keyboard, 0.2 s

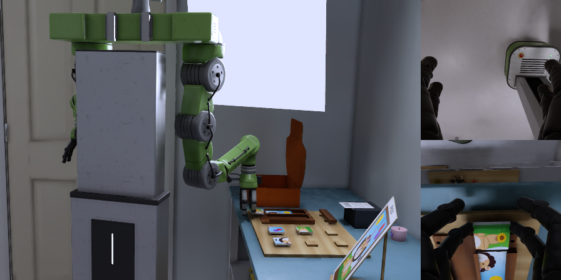R 162 520 1709, 2 100 0, -4 0 100, 63, tips 18 -39 147, 18 39 147, -18 32 149, -18 -31 149. L -535 373 1864, 0 100 0, 97 0 -23, 126, tips 18 74 147, 18 -74 147, -18 -74 147, -18 74 147. Base. Camera 560, 0 14 99, 100 -3 0

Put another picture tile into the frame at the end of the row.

R> d5 f5 w1 x1
